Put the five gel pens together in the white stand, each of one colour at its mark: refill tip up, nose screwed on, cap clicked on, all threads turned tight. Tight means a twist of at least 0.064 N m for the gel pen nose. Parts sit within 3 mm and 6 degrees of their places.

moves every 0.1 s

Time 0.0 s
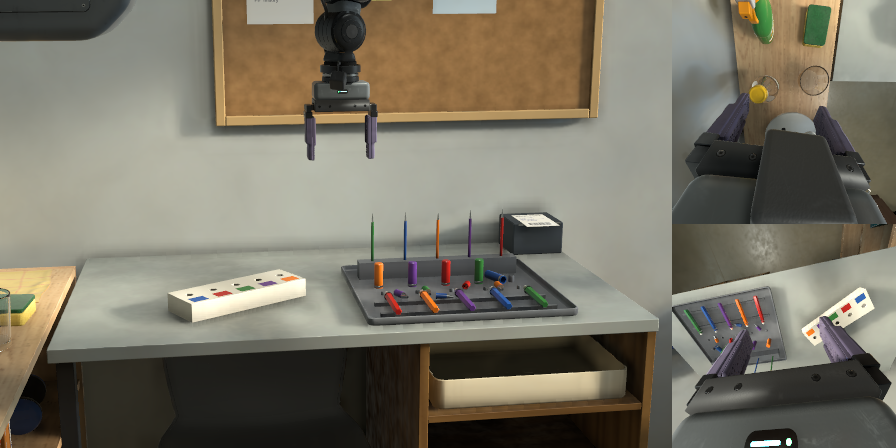C513 R499573669500600500401500486094e532490607 L331583622498595530600503498094e329552518

hold
R500497500 L500497500
R500491500e500491500 L500491500e500491500
R500482500e500482500 L500483500e500482500
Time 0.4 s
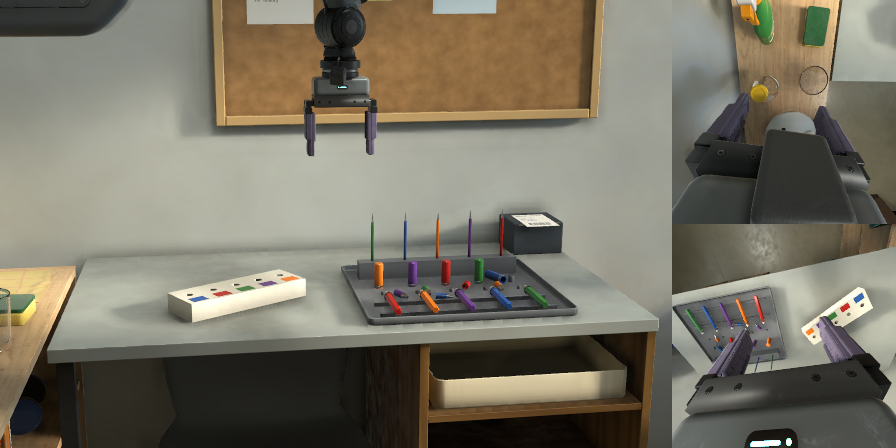C513 R499571669500600500401500486094e533488607 L331581622498595530600503498094e329551518

R500476500e500478500 L500477500e500479501
R500476500e500479500 L500475500e500481502
R500478500e500480500 L500477500e500481501
R500481500e500481500 L500481501e500480500
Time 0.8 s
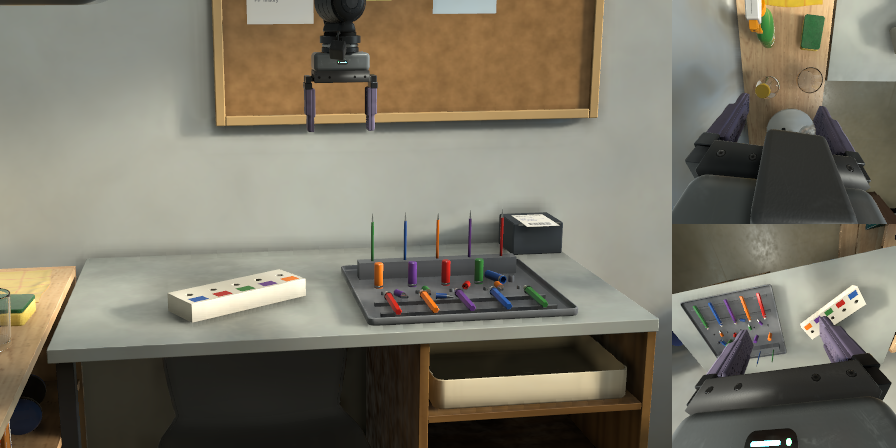C513 R499560669500600500401500486094e533479607 L331570622498595530600503498094e329542518

R500482500e500480500 L500482500e500479499
R500486500e500481501 L500486500e500478498
R500493500e500489500 L500494500e500487498
hold
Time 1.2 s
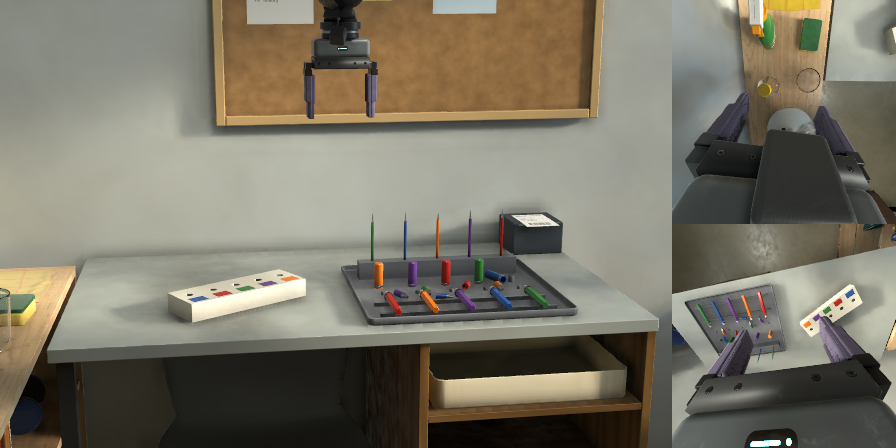C513 R499555669500600500401500486094e532471607 L331565622498595530600503498094e329533518

hold
hold
L500499500
B500499500
B502492500
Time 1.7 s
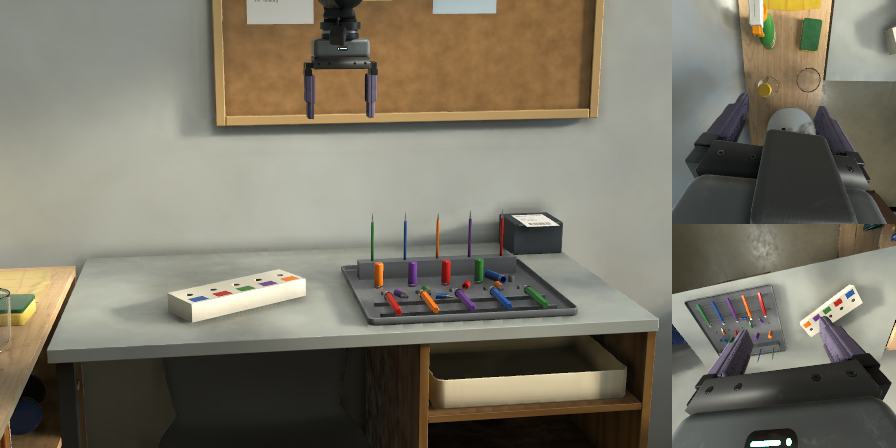C513 R499555669500600500401500486094e533472607 L331565622498595530600503498094e329534518

B507479500
R502499501 B511465500
B515454500
B517447500
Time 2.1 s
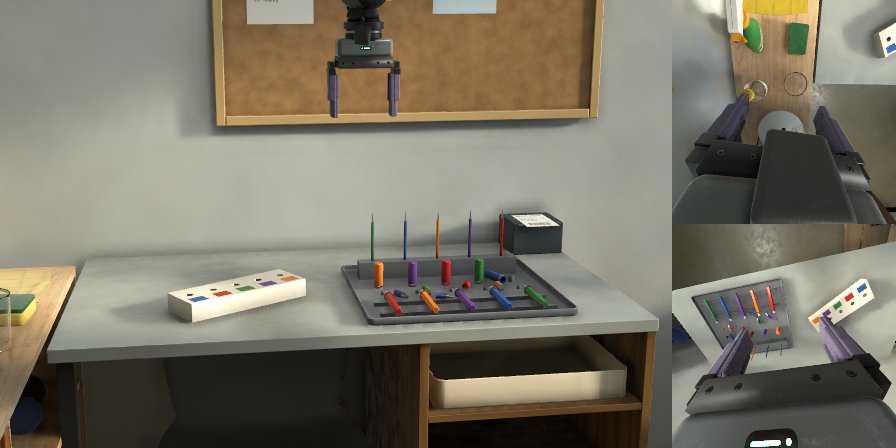C513 R512555675500600500401500486094e545472613 L344565628498595530600503498094e343534524

B517446500
B516449500
B513457500
B510469500
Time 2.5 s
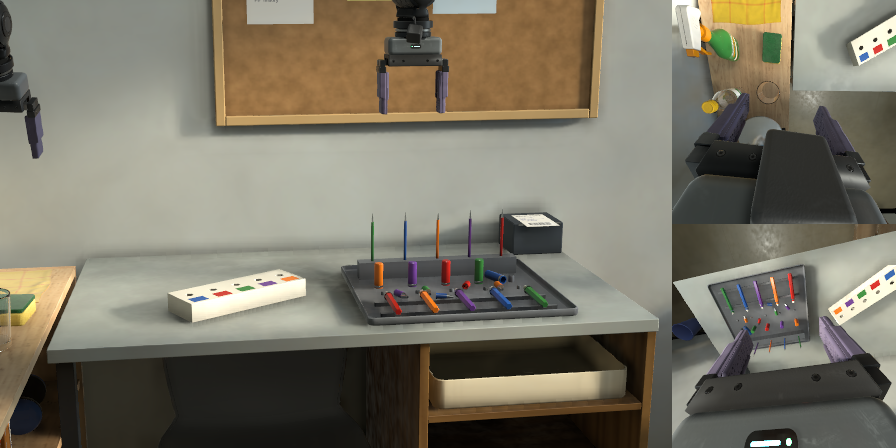C513 R533555686500600500401500486094e566472623 L365565639498595531600503498094e363534534

B505484500
B503494500
B508492500
B517481500
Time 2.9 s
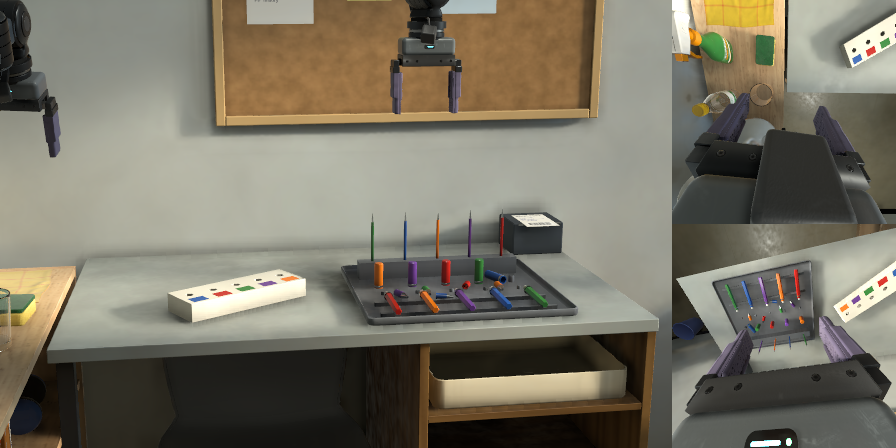C513 R538555688500600500401500486094e572472627 L369565641497595530600504498094e368534537

B527470500
B533462500
B538456500
B540454500
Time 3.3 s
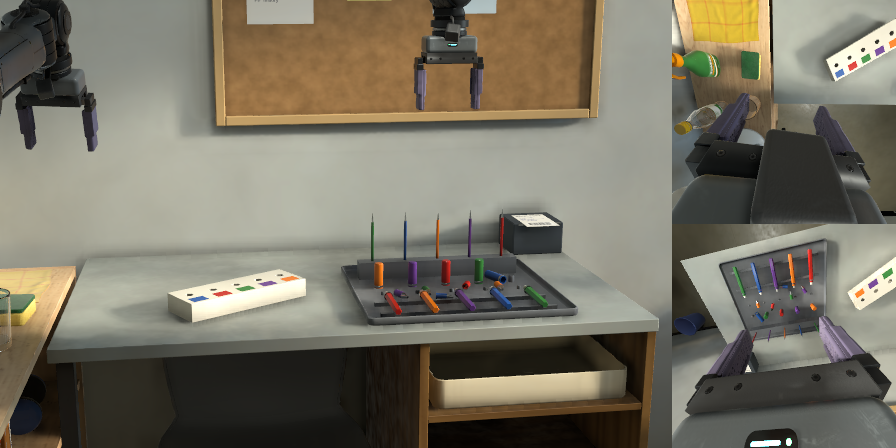C513 R552555704500600500401500486094e585472643 L383565657498595530600503498094e382534553

B539455500
B536459500
B531464500
B524472500
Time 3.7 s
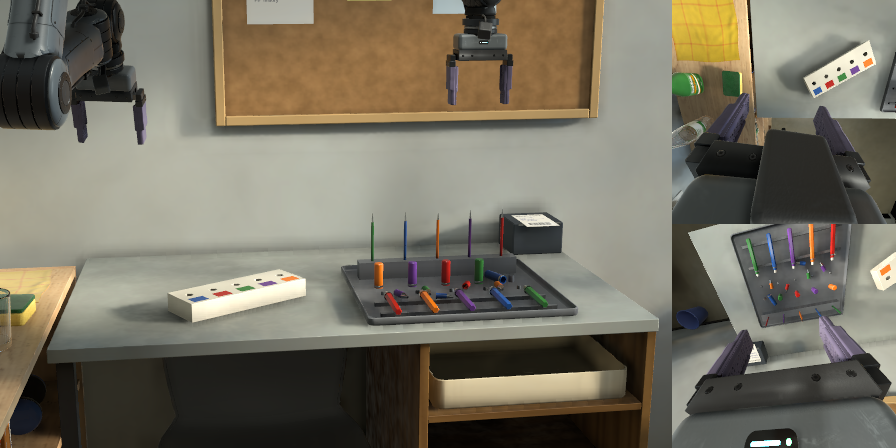C513 R566555721500600500401500486094e601472661 L398565674498595530600503498094e398534571

B516482500
B507493500
hold
hold
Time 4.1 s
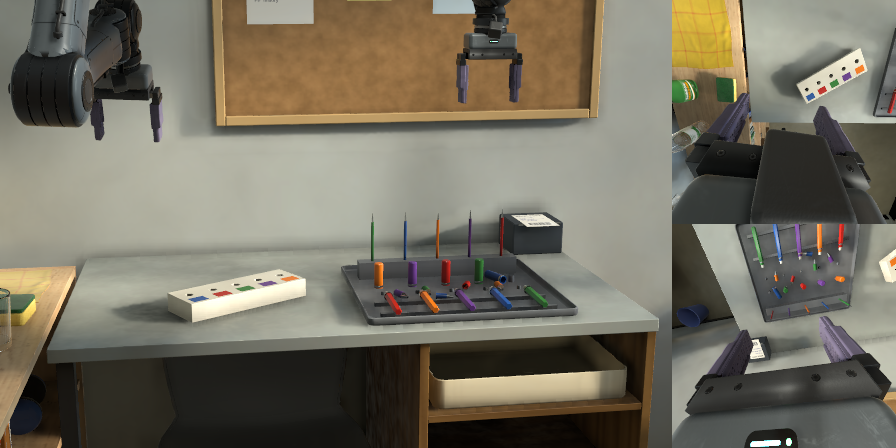C513 R572555728500600500401500486094e605472666 L403565681497595530600503498094e402534576

hold
hold
hold
R496499500500491500500 L492500508501499501500
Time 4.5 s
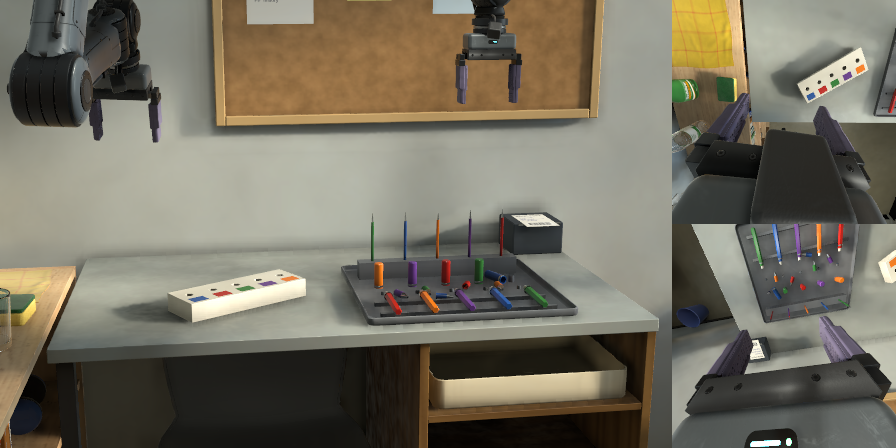C513 R572555728500600500401500486094e605472666 L403565681498595530600503498094e402534576

R493497501500480500500e499496504 L483500516501497503500
R492497502500469500500 L476499523501495504500
R492497502500461500500 L473497526502495504500
R491498501500457500500 L470496529503494503500
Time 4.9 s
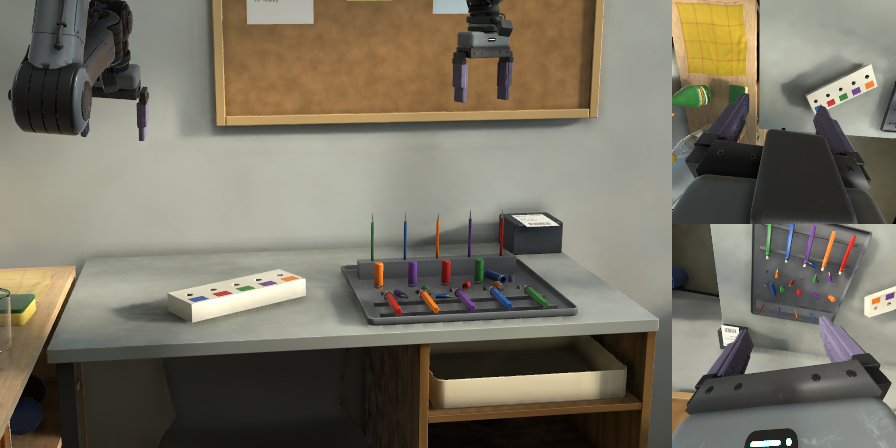C513 R569554728500600500416500445094e604471668 L394565690491594532600508504094e399538585

R491497501501457501500e499495504 L467494531503493503500
R492497501501457501500 L464491532503492504500
R492496501501457501500 L463489532503492503500
R490498501500456501500 L464487530503492502500
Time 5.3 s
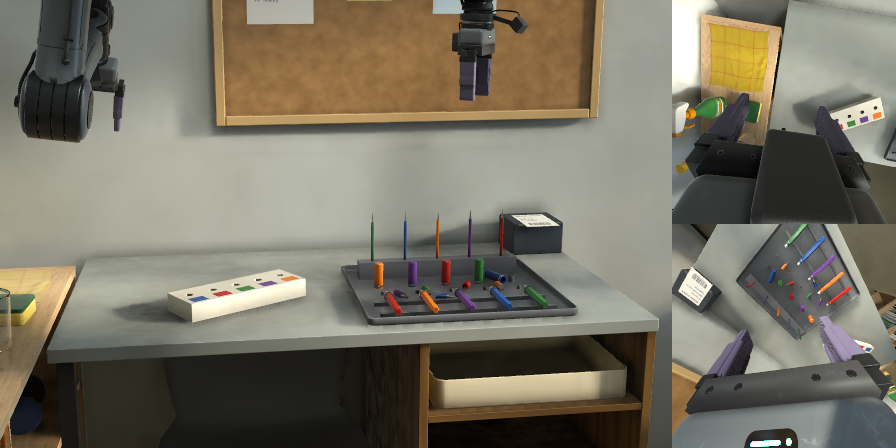C513 R565552728499600501468500405094e604470669 L378561704483592535598512516094e397542600

R492497501500457501500 L467486528503492502500
R492497501500457502500e498497505 L468485525503493502500
R491497501500457502500e497494508 L472486522503494501500
R492497501499457502500e497493508 L478488519502494500500
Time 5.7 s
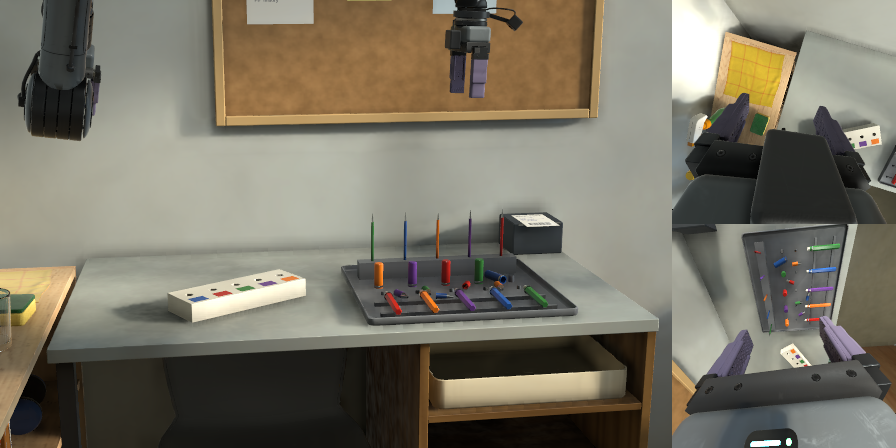C513 R561551729496600499525500403094e603469671 L366556714478591536596513525094e393543614

R491497500498457503500e496495509 L481489515502495500500
R492497500498457503500e495493511 L489493508
R492497499497457502500e493487515
R492497499497457502500e491486519 L500501499500500500500
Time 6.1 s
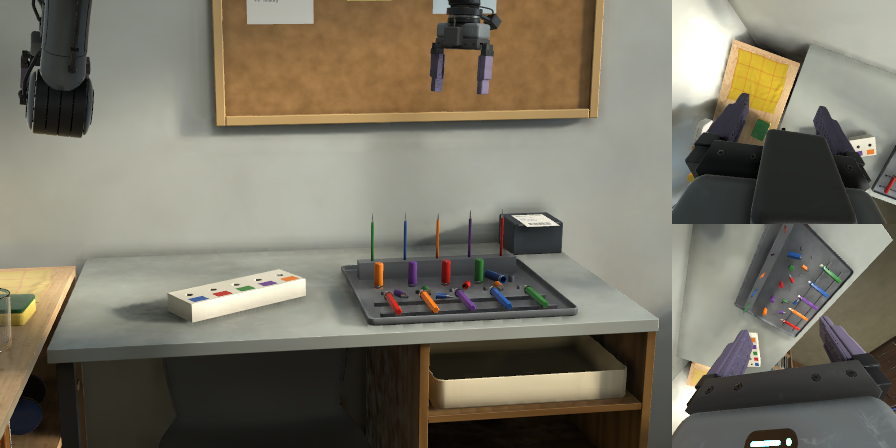C513 R558550729495600493579500438094e601465677 L360552719476590537594512531094e392543620

R493497500496458502500e490486517 L500500500
R493497500496462501500e489486519
R493496501496468500500e488487519
R493497500497476500500e489490514
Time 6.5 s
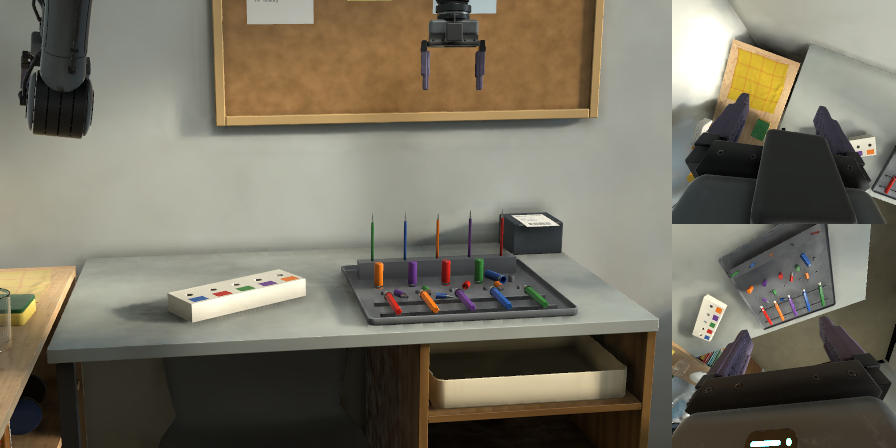C513 R554549729499599486600500494094e596459685 L360552719476590537594512531094e392543620

R494498500498485500500e492490510
R496499500498493500500e495496507
Re499499503
R500500499500500500500
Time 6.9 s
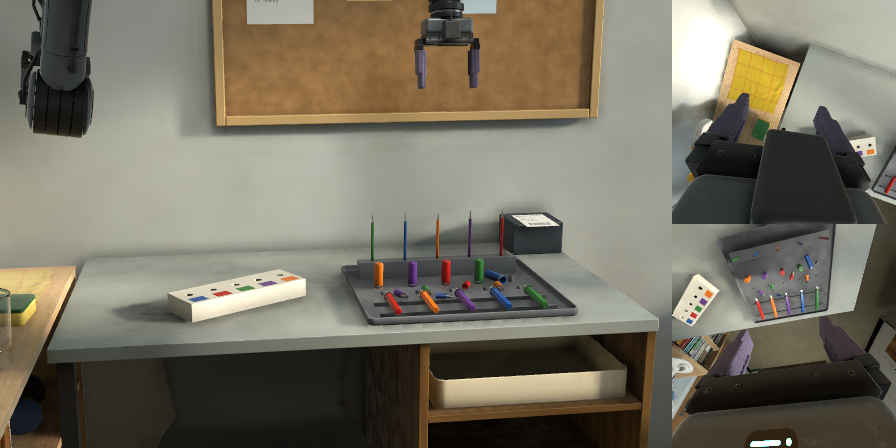C513 R552548729502598482599500514094e593457688 L360552719476590537594512531094e392543620

hold
R500500500
hold
hold
R500502500 L500502500
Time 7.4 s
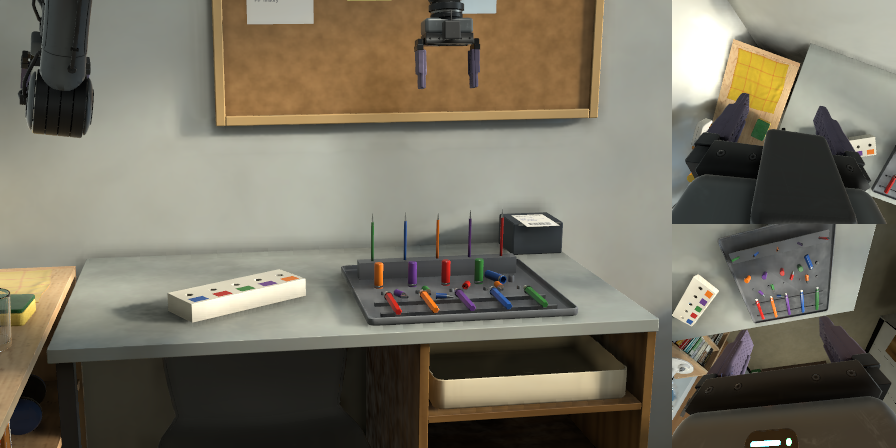C513 R552548729502598483599500514094e593457687 L360552719476590537594512531094e392543620

R500508500e500509500 L500509500e501508500
R500517500e500517500 L500517500e501517500
R500523499e500522500 L500523499e501521499
R500524500e500522501 L500524500e501521498
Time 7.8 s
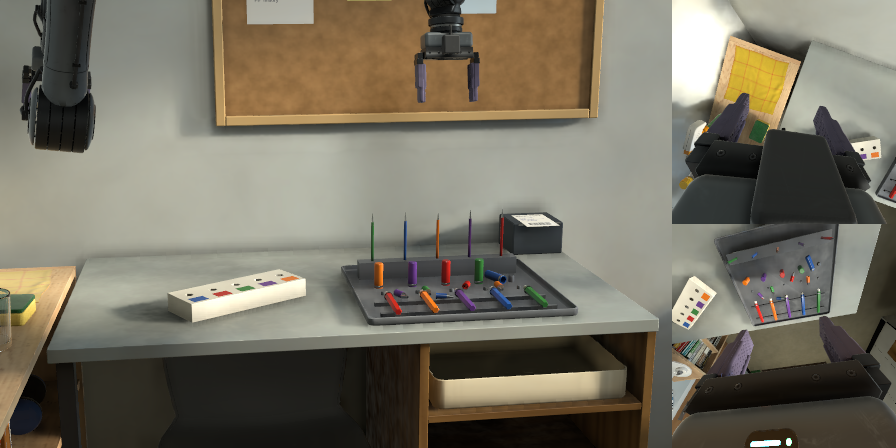C513 R552555729502598483599500514094e593463688 L360559719476590537594512531094e392549619

R500523500e500521500 L500524500e500520499
R500521500e500520500 L500521500e500520500
R500519500e500519500 L500518500e500520501
R500514500e501518499 L500513500e499520503
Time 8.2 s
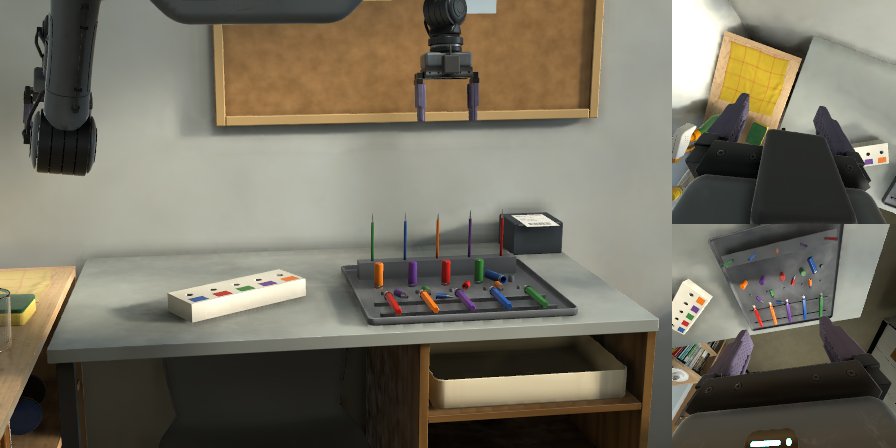C513 R552565729502598483599500514094e593472688 L360570719476590537594512531094e392558619

R500506500e501511499 L500506500e499513503
Le499504502
hold
R500501500
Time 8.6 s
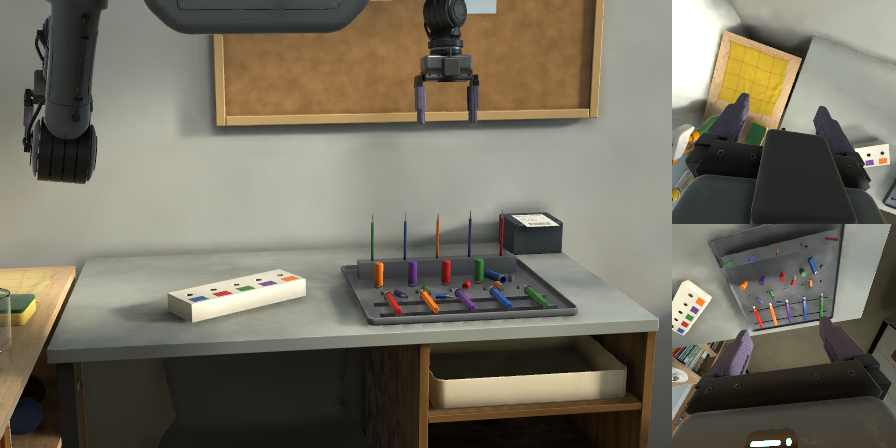C513 R552566729502598483599500514094e593475687 L360570719476590537594512531094e392561620

hold
R501501500500500500460
R504506497499500500460e501498499
R507513494498500500460e499498500
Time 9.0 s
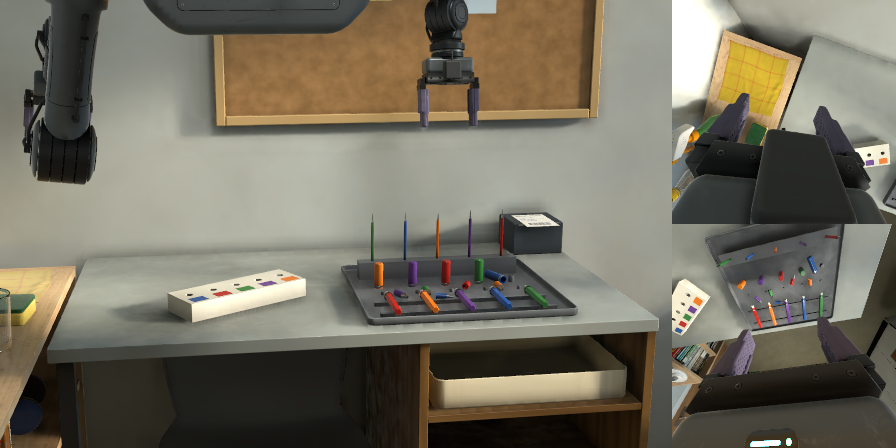C513 R553568728502598482599500514081e593474687 L360570719476590537594512531094e392561620

R511519490496500499460e498497502
R515525487495500499460e500501501
R520532484495500499463e502508499 L500501500
R523537481495500499500e503513498
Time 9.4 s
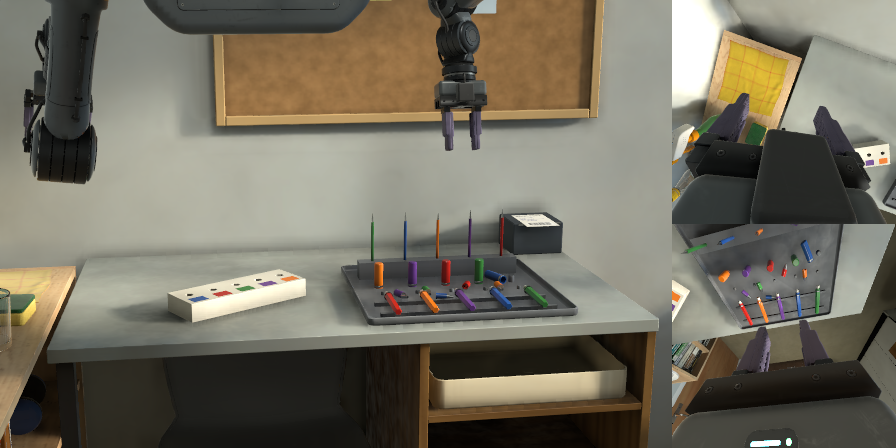C513 R561580722504597474599500514036e593475688 L360570719476590537594512531094e392561620

R525542480495500500500
R527545478495500500500
R528546477495500499500
R528546478495500499500
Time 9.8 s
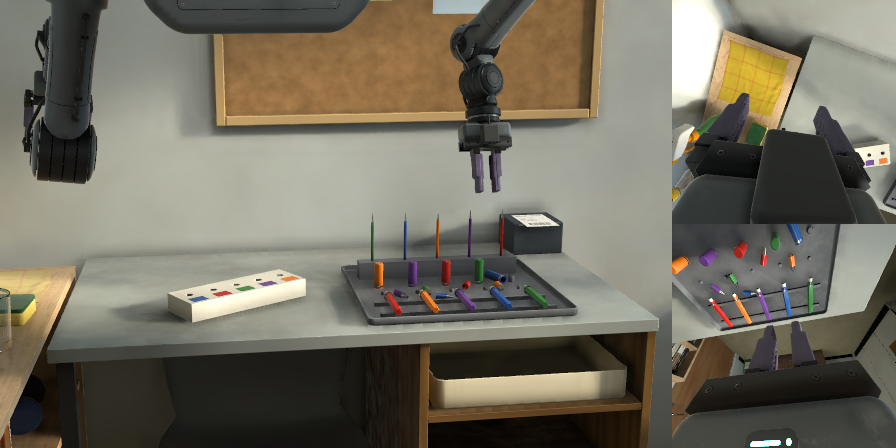C513 R573600712505594466599500514023e593483687 L360570719476590537594512531094e392561620

R527546479495500499500
R527545479496500499500e495528500
R526543479496500499500
R524540480495500499500
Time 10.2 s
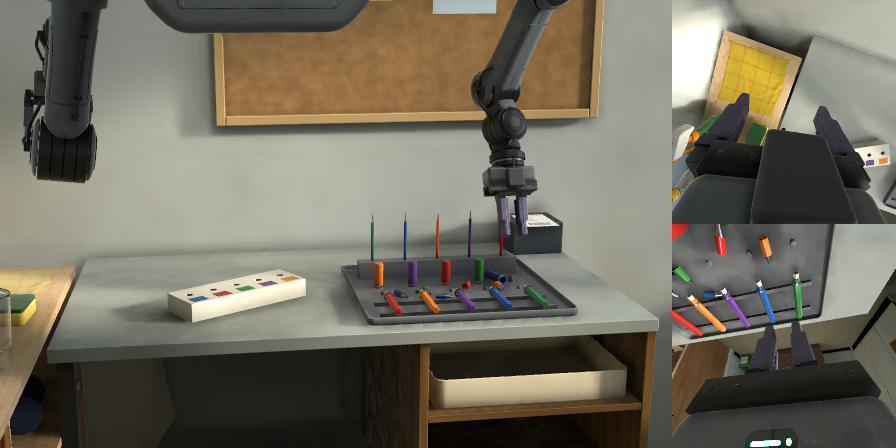C513 R585619703506591459599500514023e591495688 L360570719476590537594512531094e392561620

R520535485495500500500
R517531487495500500500
R513525489496500499500
R510520491497499499500
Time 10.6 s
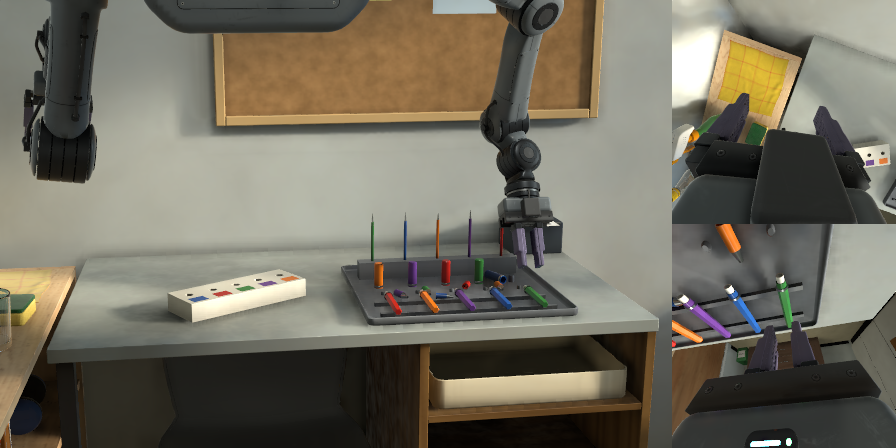C513 R591632698506588452599500514023e583506691 L360570719476590537594512531094e392561619

R508514494498499499500
R504509497498500499500e493514498
R501505499e496509498
R501502499500500500500
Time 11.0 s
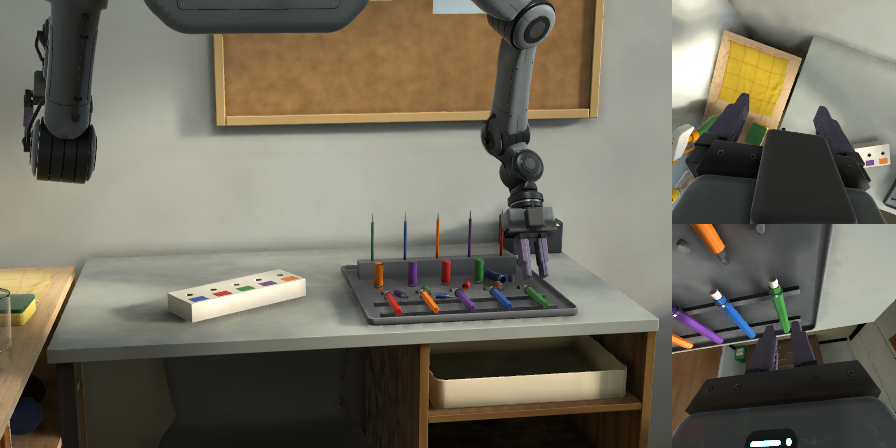C513 R593635696507586450599500514023e580512691 L360570719476590537594512531094e392561620

hold
hold
hold
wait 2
R499506500
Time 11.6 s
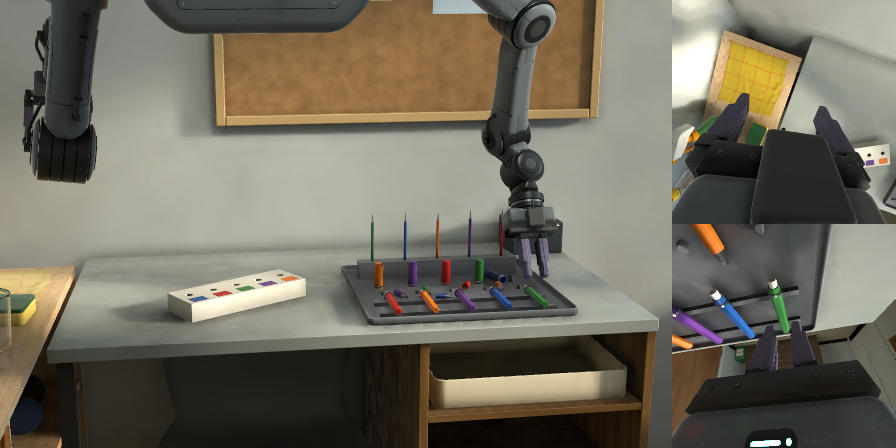C513 R593635696507587451599500514023e580512691 L360570719476590537594512531094e392561620

R498512500
R497516499
R499517499
R500515500
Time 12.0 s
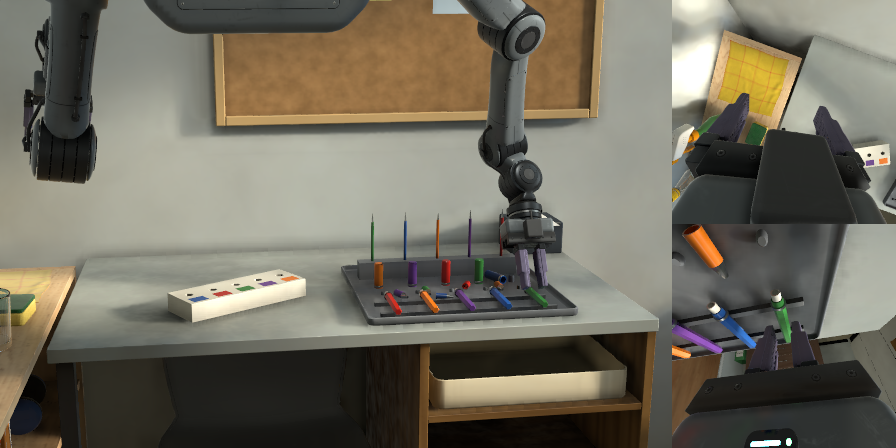C513 R592642696507587450599500514023e575518691 L360570719476590537594512531094e392561620

R500511501
R500507500
R501504500
hold
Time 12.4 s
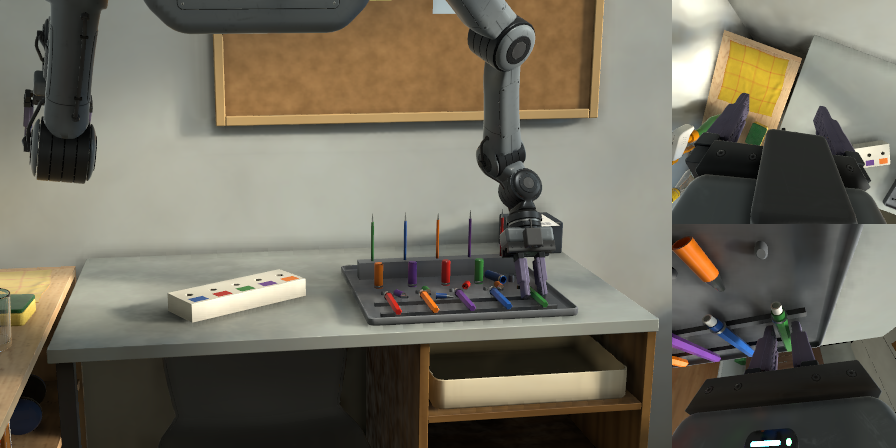C513 R593645696507587450599500514023e571522691 L360570719476590537594512531094e392561620

hold
R499500500500500500477
hold
hold
hold
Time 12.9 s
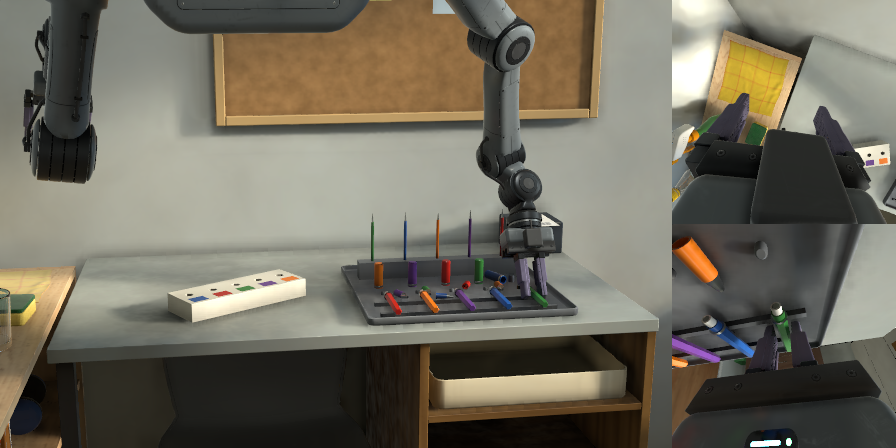C513 R593645696507587450599500514015e571522691 L360570719476590537594512531094e392561620

hold
hold
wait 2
R500492500500500500504
R499483500501499500500
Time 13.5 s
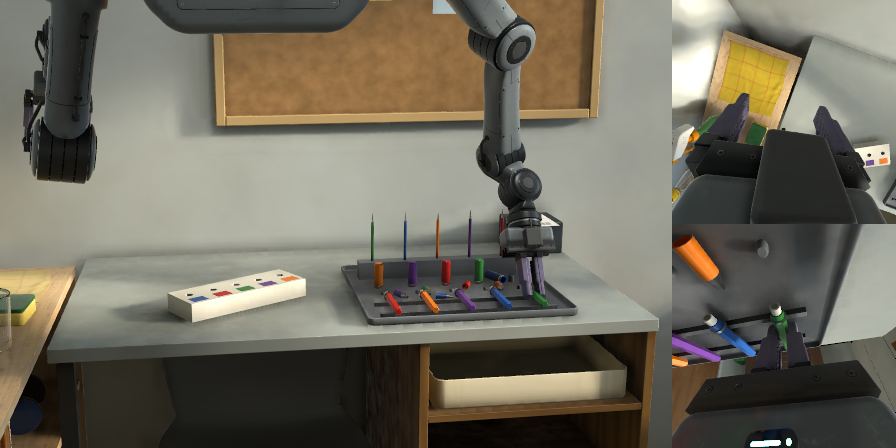C513 R592644696507587450599500514014e573521691 L359570719476590537594512531094e392561620

R495475501504497501500
R485471501507495502500
R469473502511492503500e539465479
R455477504515490504500e533473476
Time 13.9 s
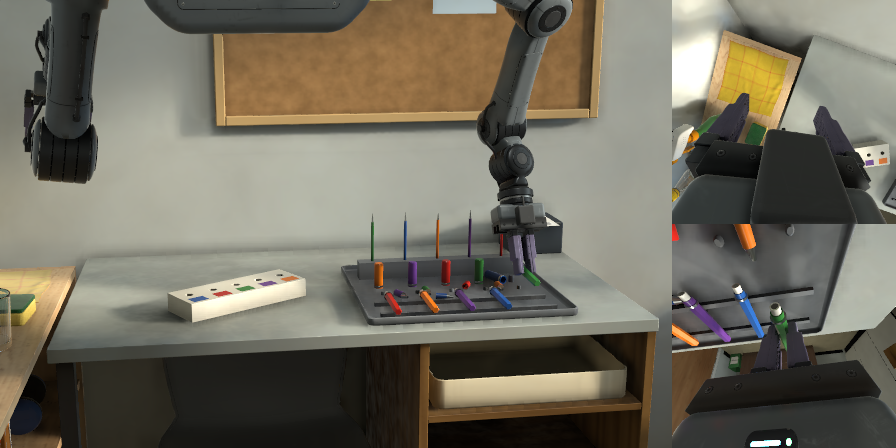C513 R588634696509591459598500520014e588506686 L360570719476590537594512531094e392561620

R444480504517488505500
R439483504517488506500
R437488504517488507500
R437490503516488508500
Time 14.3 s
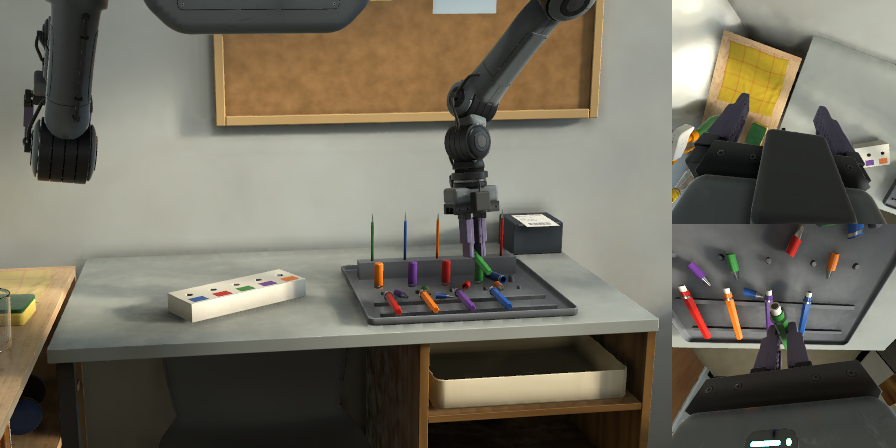C513 R560625699506599488592500540014e596500679 L360570719476590537594512531094e392561620

R436492503516488509500
R435493503516488509500e495506504
R435494502516488510500e492508507
R434495503515488511500e490513507
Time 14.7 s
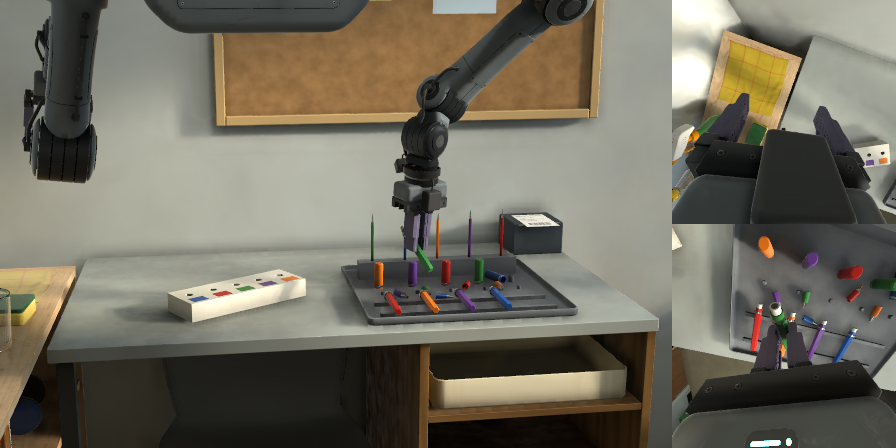C513 R535622700495599509584500554014e594502681 L360570719476590537594512531094e392561619

R435496502514488511500e488518507
R434497502514487512500e485521507
R433498502514487513500e481523509
R433498501513488513500
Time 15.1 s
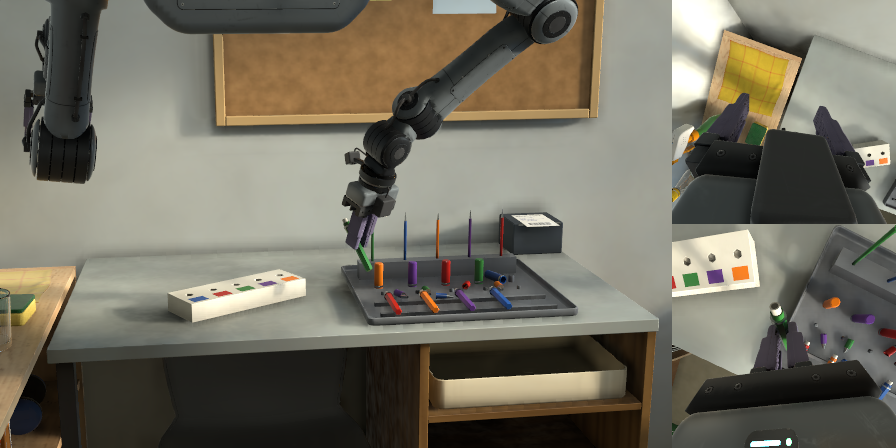C513 R503620701472592528571500570014e587511685 L360570719476590537594512531094e392561620

R434500501512488513500
R434501501512488514500
R436502500512488515500
R439502499511487515500e466526507
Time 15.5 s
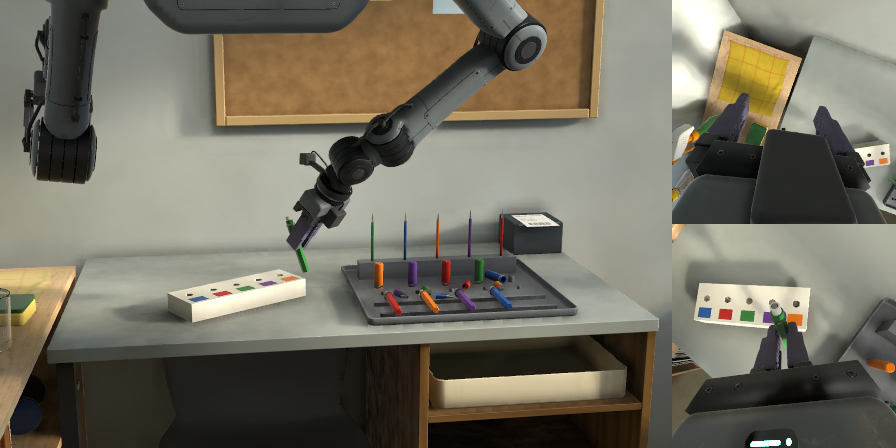C513 R474620701449578537558500581014e574523688 L360570719476590537594512531094e392561620

R446503499510487515500e468522505
R453504500509488515500e471521501
R463506499507489514500e475519498
R470507498506490513500e479517497
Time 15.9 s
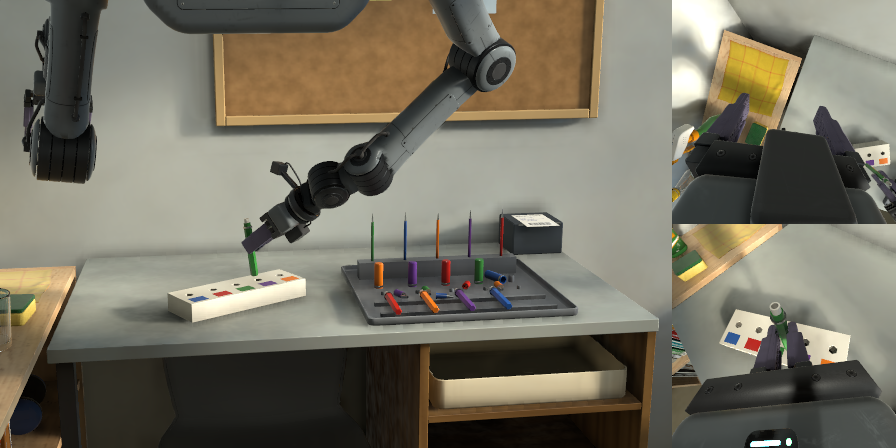C513 R453621701427560535543500590014e562532689 L360570719476590537594512531094e392561620

R481508499504493509500e484513497
R490508499502496506500e489509497
R496505500501498503500
R499502499501499501500
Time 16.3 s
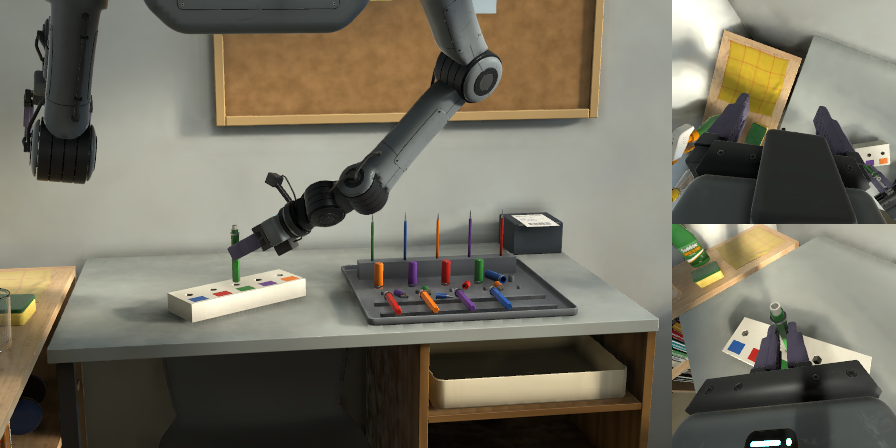C513 R447624700419550531536500593014e556536688 L360570719476590537594512531094e392561620

hold
hold
R500500501
hold
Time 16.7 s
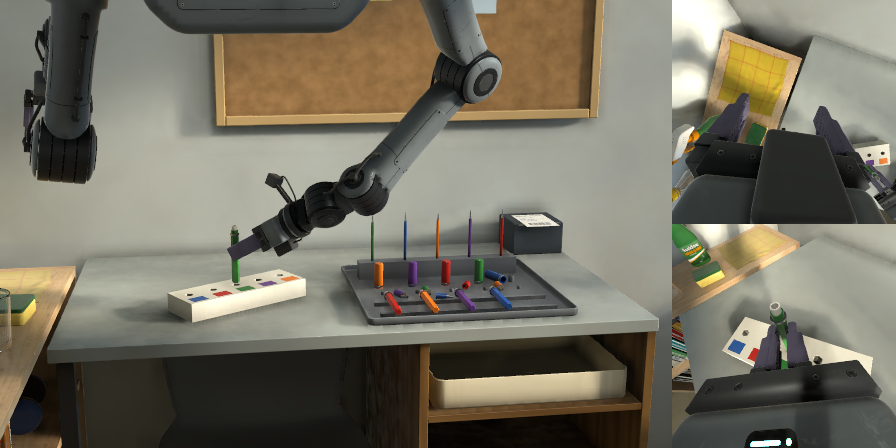C513 R447624700419550531536500593014e556536688 L360570719476590537594512531094e392561620

hold
hold
R500502500
R499504501
R499504501
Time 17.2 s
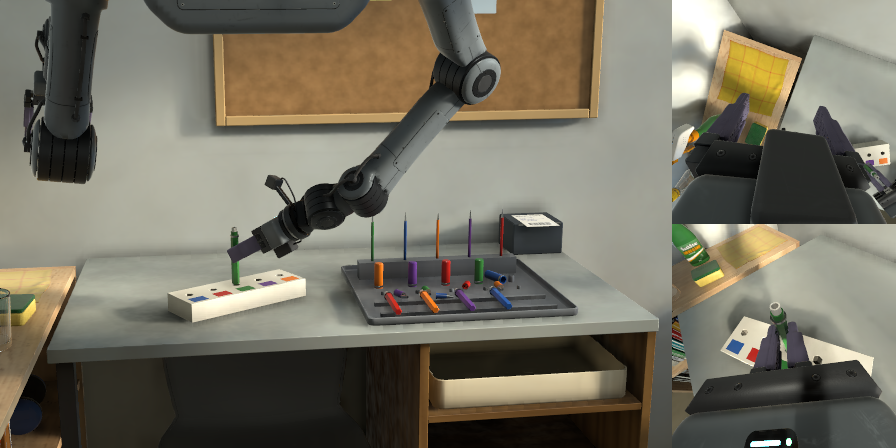C513 R447625701419550531536500593014e556537688 L360570719476590537594512531094e392561620

R499504500
R500505500
R500505500
hold
